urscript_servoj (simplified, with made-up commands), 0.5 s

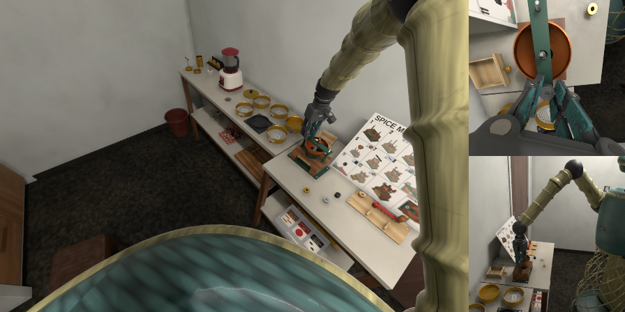R joints 129 -18 3 85 14 -44 147, 827 -5 161, 0 1 -100, -64 77 1, 23. Torso joints 735. Camera 119 34 729, 58 28 -77, 44 -90 0
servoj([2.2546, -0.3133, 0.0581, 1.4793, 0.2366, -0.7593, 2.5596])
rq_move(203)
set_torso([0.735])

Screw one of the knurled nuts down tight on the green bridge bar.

servoj([2.2490, -0.2539, 0.1244, 1.4799, 0.0927, -0.7490, 2.2338])
rq_move(171)
